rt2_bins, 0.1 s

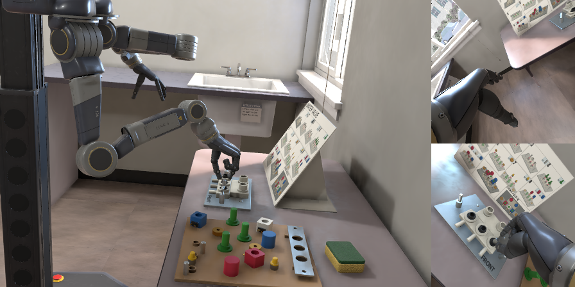R 504 -110 80, 3 0 -100, 99 16 3, 8, tips 16 30 124, 15 63 125, 7 44 72, -10 41 64, -22 41 58. L 244 438 205, 0 0 -100, -100 0 0, 96, tips 15 12 123, 21 -106 124, 4 -106 125, -13 -107 122, -28 -104 102. Base. Camera 305 -1387 556, 12 95 -28, 99 -10 8

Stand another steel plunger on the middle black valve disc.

0 124 114 132 128 128 128 226 128 126 128 128 130 128 128 128 129 128 128 128 128 128 128 128 128 128 128 128 128 0 128 128 128 128 128 128 128 128 128 128 128 128 128 128 128 128 128 128
